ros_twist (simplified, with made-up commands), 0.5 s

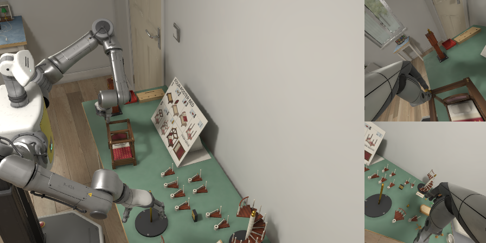R 438 -476 310, 0 0 -100, 100 0 0, 104, tips 9 -10 133, 25 112 135, 7 113 135, -11 113 131. L 375 220 194, 0 0 -100, 27 -96 0, 0, tips 17 -39 134, 17 -63 135, 7 -47 75, -11 -44 67. Base. Camera 346 -1270 1376, 21 75 -63, 97 -25 3

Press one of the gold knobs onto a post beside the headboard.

right_twist: {linear: {x: -0.001, y: 0.000, z: 0.000}, angular: {x: 0.00, y: 0.00, z: 0.00}}
right_gripper: {position: 0.104}
right_thumb: {thumb_x: 0.000, thumb_y: 0.000, thumb_z: 0.000}
right_index: {index_x: 0.000, index_y: 0.000, index_z: 0.000}
right_middle: {middle_x: 0.000, middle_y: 0.000, middle_z: 0.000}
right_ring: {ring_x: 0.000, ring_y: 0.000, ring_z: 0.000}
left_twist: {linear: {x: -0.001, y: -0.002, z: -0.035}, angular: {x: 0.00, y: 0.00, z: 0.00}}
left_gripper: {position: 0.001}
left_thumb: {thumb_x: 0.006, thumb_y: -0.034, thumb_z: -0.019}
left_index: {index_x: 0.008, index_y: 0.032, index_z: -0.019}
left_middle: {middle_x: 0.000, middle_y: 0.000, middle_z: -0.010}
left_ring: {ring_x: 0.000, ring_y: -0.002, ring_z: -0.008}
cmd_vel: {linear: {x: 0.000, y: 0.000}, angular: {z: 0.000}}
